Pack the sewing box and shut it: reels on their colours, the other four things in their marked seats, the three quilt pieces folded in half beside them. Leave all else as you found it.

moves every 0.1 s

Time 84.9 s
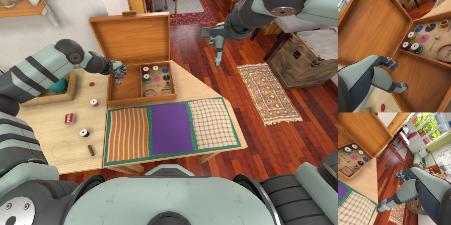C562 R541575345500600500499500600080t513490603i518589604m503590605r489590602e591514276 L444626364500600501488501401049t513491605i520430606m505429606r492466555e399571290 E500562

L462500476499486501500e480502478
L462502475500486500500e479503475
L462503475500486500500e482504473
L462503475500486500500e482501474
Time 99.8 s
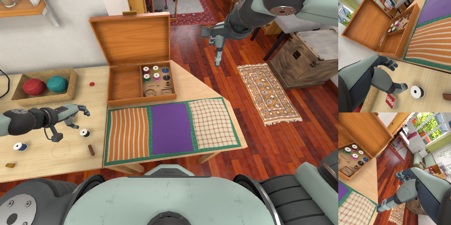C562 R541574345500600500499500600080t513490603i518589604m503590605r489590602e591514276 L413628308500600500467500406049t512491604i520430605m505430605r492466556e380569222 E500562

L486517480
L493519490
L498517496
L501510499
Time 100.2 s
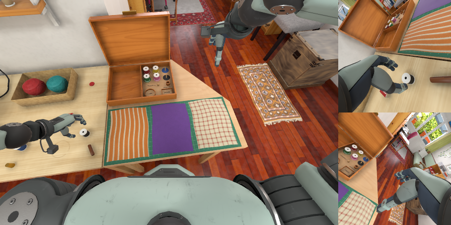C562 R541574345500600500499500600080t513490603i518589604m503590605r489590602e591514276 L409636302500600500466500406049t512491604i520430605m505430605r492466556e382569216 E500562

hold
hold
hold
hold
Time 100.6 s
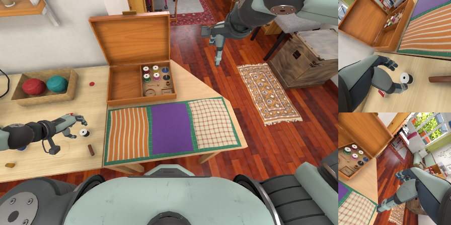C562 R541574345500600500499500600080t513490603i518589604m503590605r489590602e591514276 L409637302500600500466500406049t512491604i520430605m505430605r492466556e382569216 E500562

hold
L501499500
hold
L501499500
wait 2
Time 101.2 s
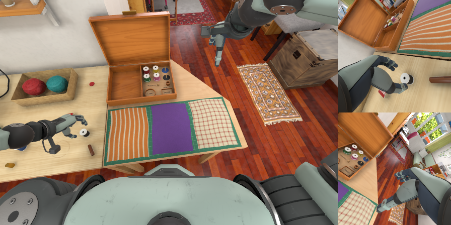C562 R541574345500600500499500600080t513490603i518589604m503590605r489590602e591514276 L409637303500600500466500406049t512491604i520430605m505430605r492466556e382569217 E500562

L500509499
L500518500
L499522500
L499521500
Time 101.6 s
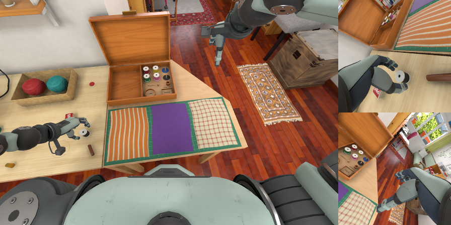C562 R541574345500600500499500600080t513490603i518589604m503590605r489590602e591514276 L408644303500600500466500406049t512491604i520430605m505430605r492466556e381569218 E500562

L500512499
L501503499
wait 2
Lt500497500i500502500m500502500
Lt500494500i500505500m500505500
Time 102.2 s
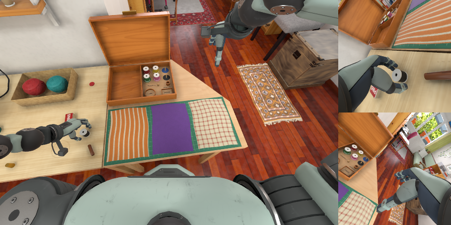C562 R541574345500600500499500600080t513490603i518589604m503590605r489590602e591514276 L408647303500600500466500406048t512491604i520430605m505430605r492466556e381570219 E500562

hold
Lt500495500i500505500m500505500
Lt500496500i500505500m500505500
Lt500496500i500505500m500505500
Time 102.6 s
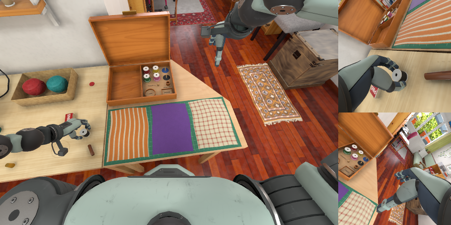C562 R541574345500600500499500600080t513490603i518589604m503590605r489590602e591514276 L408647303500600500466500406035t513485604i520436605m505436605r492466556e381570219 E500562

Li500505500m500505500
Lt500497500i500505500m500505500
Lt500497500i500505500m500505500
Lt500497500i500505500m500505500
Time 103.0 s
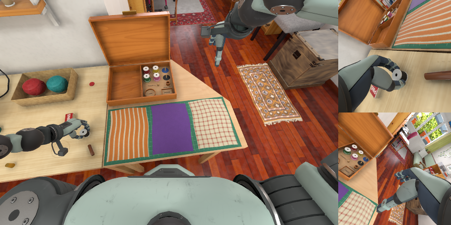C562 R541574345500600500499500600080t513490603i518589604m503590605r489590602e591514276 L408647303500600500466500406026t513481604i520443605m505442605r492466556e381570219 E500562

Lt500501500i500505500m501500500
Lt500499500i500501500m500501500
Lt500493499i499502499m500503499r500500499
Lt501487497i499504498m499506498r500500497
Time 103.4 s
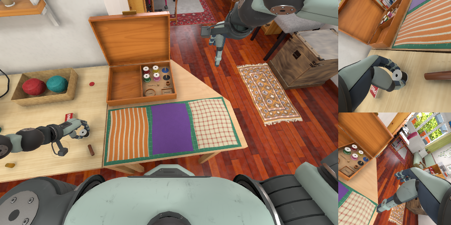C562 R541574345500600500499500600080t513490603i518589604m503590605r489590602e591514276 L408646303500600500466500406025t513482604i520445606m505444605r492466555e381570219 E500562

Lt501489498m500504499
Li499505499m500505498
Lt501490498m500506498r500500498
Lr500500498
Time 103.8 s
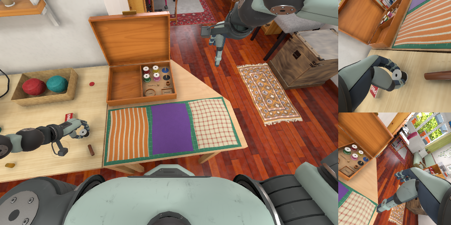C562 R541574345500600500499500600080t513490603i518589604m503590605r489590602e591514276 L408647303500600500466500406023t513480604i520445605m505444605r492466552e381570219 E500562

Lt501489498i499506499r500500498
L501498499r500500498
L501490499t500488497r500500498
L501480500r500500498
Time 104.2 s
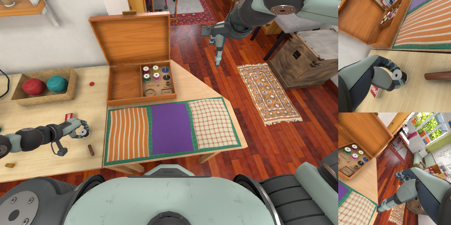C562 R541574345500600500499500600080t513490603i518589604m503590605r489590602e591514276 L408645303500600500466500406023t513480604i520445606m505444605r492466550e381569219 E500562

L503468503m500506498r500499498
L508462507t501488497
L518469517500499500500i499506498
L527481528t501487497m500507498r500499499
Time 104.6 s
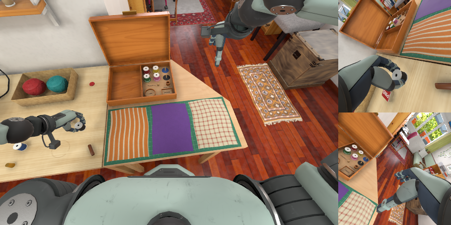C562 R541574345500600500499500600080t513490603i518589604m503590605r489590602e591514277 L412631307500600500467501406023t512480604i520445606m505444605r492465548e380569222 E500562

L532489535500499500500
L533493536
L534495535500498500500t501486497i499507498r500499499
L534495535m499507497
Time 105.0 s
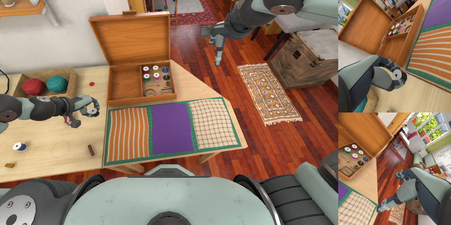C562 R541574345500600500499500600080t513490603i518589604m503590605r489590602e591514276 L425628322501600500469500405023t512480604i520445605m506444605r492464547e379571245 E500562

L535495535500499501500
L535495535500499501500
L534496536
L534495535501498500500e523501549
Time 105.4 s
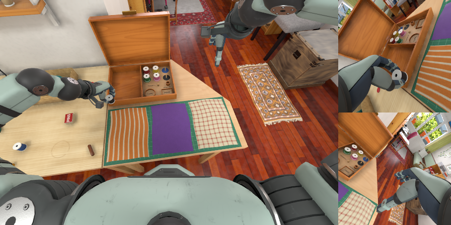C562 R541574345500600500499500600080t513490603i518589604m503590605r489590602e591514276 L440626339500600500470500405022t512480604i520445605m505444605r492464546e385570269 E500562

L535496534e526501547
L536496533500499500500e530501544
L536496533500498500500
L537498532501498500500
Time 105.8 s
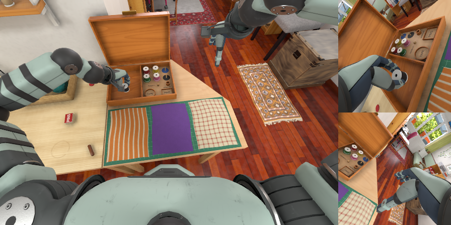C562 R541574345500600500499500600080t513490603i518589604m503590605r489590602e591514276 L455625354500600499473500404022t512480604i520445605m505444605r492464546e397570288 E500562

L538498531501498500500
L539498529501497500500
L540499528501497501500
L541499527501497501500e546502526
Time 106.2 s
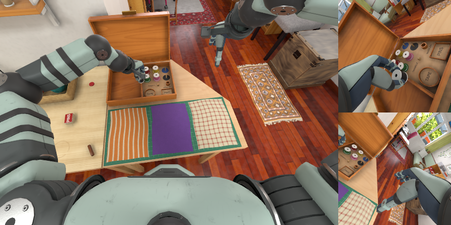C562 R541574345500600500499500600080t513490603i518589604m503590605r489590602e591514276 L472625367500600500477500403022t512480604i520445605m505444605r492464546e414568302 E500562

L542500526500497500500
L542501525500497500500
L542500526501497500500
L540501525501497500500
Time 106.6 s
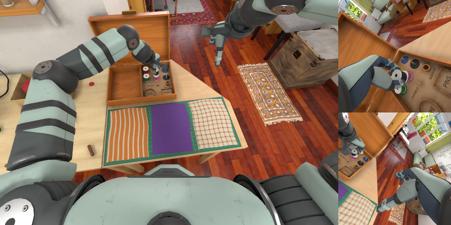C562 R541574345500600500499500600080t513490603i518589604m503590605r489590602e590514275 L490625379500600499481499402022t512480604i520445605m505444605r492464546e436568311 E500562

L533507520501498500500
L524513514
L512517506501499500500
L503516501
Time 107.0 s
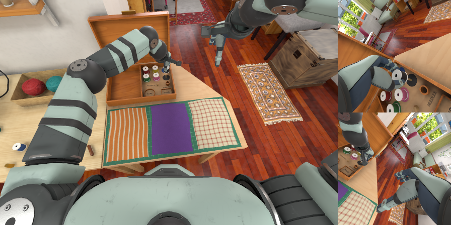C562 R541574345500600500499500600080t513490603i518589604m503590605r489590602e590514275 L500630386500600500483500401022t512480604i520445605m505444605r492464546e451570313 E500562

L498509499
hold
hold
L500500499
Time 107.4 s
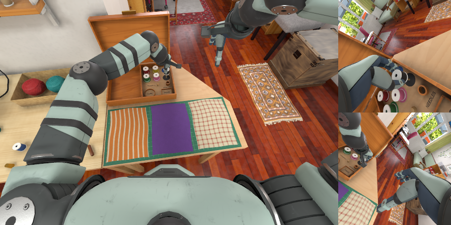C562 R541574345500600500499500600080t513490603i518589604m503590605r489590602e590514275 L500633386500600500484500401022t512480604i520445605m505444605r492464546e451571313 E500562

hold
hold
hold
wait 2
L498498498
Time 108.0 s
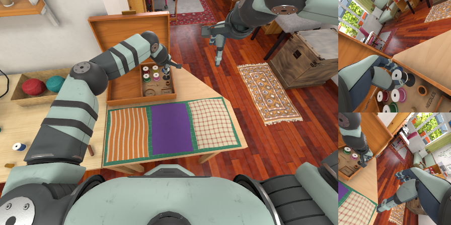C562 R541574345500600500499500600080t513490603i518589604m503590605r489590602e590514275 L500633386500600500484500401022t512480604i520445605m505444605r492464546e451571313 E500562

hold
L499499498
Lt500486496
hold
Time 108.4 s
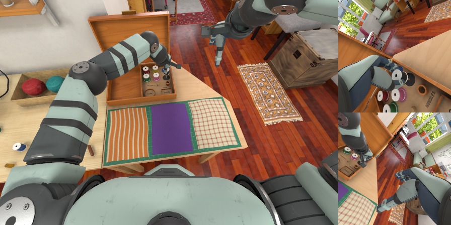C562 R541574345500600500499500600080t513490603i518589604m503590605r489590602e590514275 L500633386500600500484500401022t512480604i520445605m505444605r492464546e450571313 E500562

hold
L498501499
L498504500
L498507499
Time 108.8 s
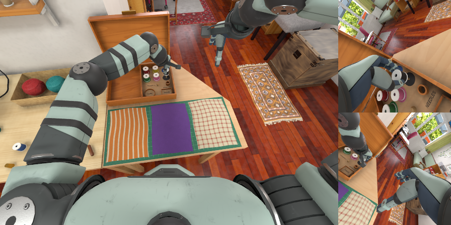C562 R541574345500600500499500600080t513490603i518589604m503590605r489590602e590514275 L500634386500600500484500401022t512480604i520445605m505444605r492464546e450572313 E500562

L499509499
L499510499
L500510498
L500510498
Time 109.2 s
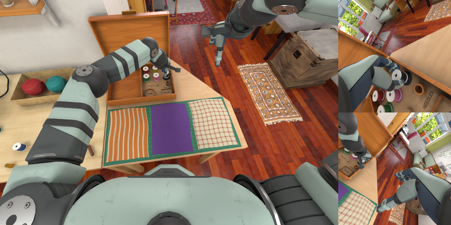C562 R541574345500600500499500600080t513490603i518589604m503590605r489590602e590514275 L500639386500600500484500401022t512480604i520445605m505444605r492464546e451574313 E500562

L499508499
L499506499
L500504498
hold
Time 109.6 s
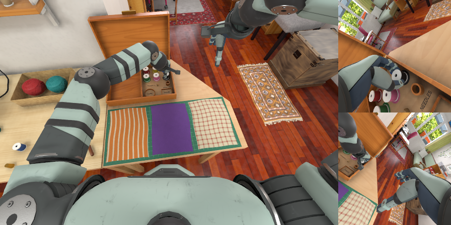C562 R541574345500600500499500600080t513490603i518589604m503590605r489590602e590514275 L500641386500600500484500401022t512480604i520445605m505444605r492464546e451576312 E500562

hold
L499499499
hold
Lt501489498i500505499m500505499
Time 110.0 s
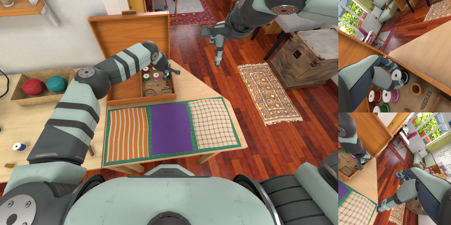C562 R541574345500600500499500600080t513490603i518589604m503590605r489590602e590514275 L500641386500600500484500401022t512480604i520445605m505444605r492464546e451576312 E500562

Lt500496500i500502500m500502500
Lt500501500i500499500m500499500
hold
Lt500501499m500499499
Li500499500
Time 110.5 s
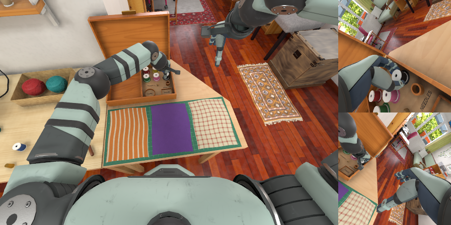C562 R541574345500600500499500600080t513490603i518589604m503590605r489590602e590514275 L500641386500600500484500401026t511482604i520444605m505442605r492464546e451576312 E500562

Lt500503500i500497500m500497500
Lt501505500i500492500m500494500r500501503
Lr500502505
Lt501501500r500502506
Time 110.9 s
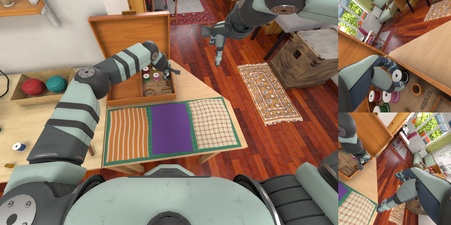C562 R541574345500600500499500600080t513490603i518589604m503590605r489590602e590514275 L500641386500600500484500401036t512486604i520437606m505437605r492465549e451576313 E500562

Lr500501505
Lr500501504
hold
hold
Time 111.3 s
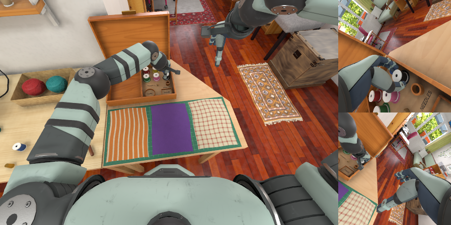C562 R541574345500600500499500600080t513490603i518589604m503590605r489590602e590514275 L500641386500600500484500401037t512485604i520436606m505436605r492466555e451576313 E500562

L499496498r500500501e498502500
L499491497e497500500
L499486497
L500482498
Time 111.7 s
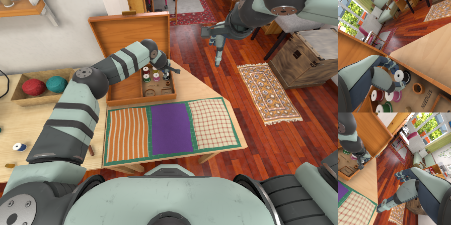C562 R541574345500600500499500600080t513490603i518589604m503590605r489590602e590514275 L500639386500600500484500401037t512485604i520436606m505436605r492467555e450575312 E500562

L500481499
L500483499
L499487499
L499491499
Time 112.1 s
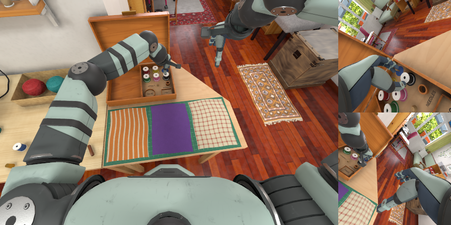C562 R541574345500600500499500600080t513490603i518589604m503590605r489590602e590514275 L500632386500600500484500401037t512485604i520436606m505436605r492466555e450571313 E500562

L499494499
hold
hold
hold
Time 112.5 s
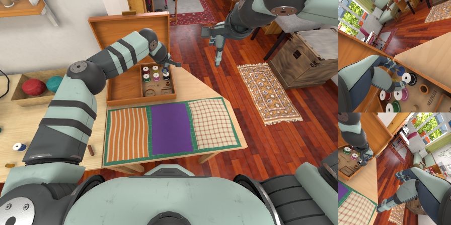C562 R541574345500600500499500600080t513490603i518589604m503590605r489590602e590514275 L500631386500600500484500401037t512485604i520436606m505436605r492466555e450571313 E500562

L491498496t500504501i500497500m501496500
L480496492500499500500t500507501i500494500m501493500
L468493488
L461492486500498499500t500503500e459501495
